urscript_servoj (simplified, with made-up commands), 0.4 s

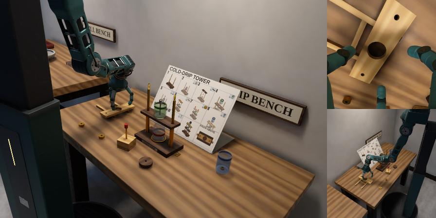R joints -1 10 73 40 -74 98, 447 73 70, 0 0 -100, -27 -96 0, 100, tips 0 -58 153, 50 29 153, -50 29 153. Torso joints 784. Base. Camera -545 -719 687, 79 42 -45, 49 -87 6
servoj([-0.0182, 0.1714, 1.2720, 0.6922, -1.2852, 1.7123])
rq_move(83)
set_thumb([0.000, -0.058, 0.153])
set_index([0.050, 0.029, 0.153])
set_middle([-0.050, 0.029, 0.153])
set_torso([0.784])
set_base([0.000, 0.000, 0.0000])

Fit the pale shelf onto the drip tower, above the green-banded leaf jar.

servoj([-0.0184, 0.2087, 1.0939, 0.7243, -1.1840, 1.6102])
rq_move(82)
set_index([0.051, 0.030, 0.153])
set_middle([-0.051, 0.029, 0.153])
